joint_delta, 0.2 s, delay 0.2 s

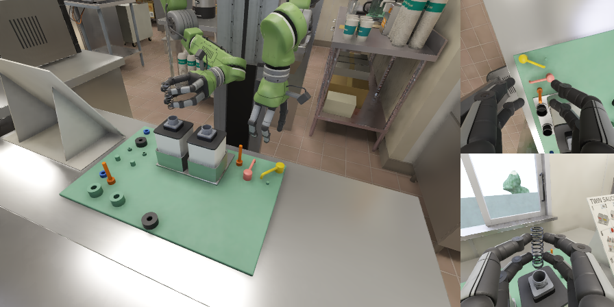R joints -56 -44 66 60 60 102 -19, 455 -92 1062, 87 -49 -5, -49 -87 -8, 15, tips 18 -15 146, 18 16 146, -18 16 146, -18 -15 146. L joints -4 -36 85 57 130 134 -68, 436 177 994, 0 0 -100, 93 -38 0, 59, tips 18 29 147, 18 -46 152, -18 -30 147, -18 30 146. Torso joints 832. Base. Camera 978 198 1353, -75 -17 -64, -25 97 4

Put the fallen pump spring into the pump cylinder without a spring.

R499531475459466507489485t500507498i500489496m500489496r500511496 L500500500500500500500499t500500499i500500500m500500500r500499500 B500500500
